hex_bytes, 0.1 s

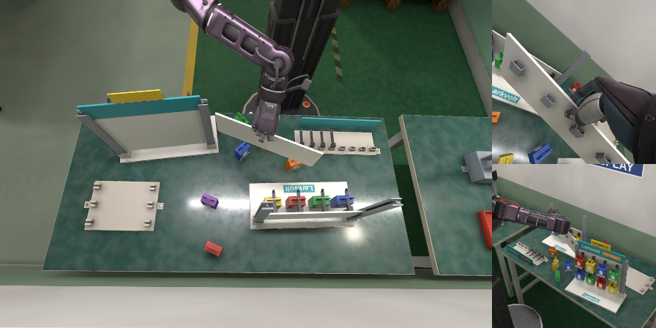R 86 628 316, 0 100 -1, -21 -1 -98, 0, tips 13 32 104, 20 45 105, 1 42 104, -8 33 50, -17 32 45. Base. Camera 920, 4 94 34, 100 -4 0

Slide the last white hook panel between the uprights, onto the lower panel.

88B87677D7E77FF7B0FFF800800800800800800800800800800800800800800800800800800
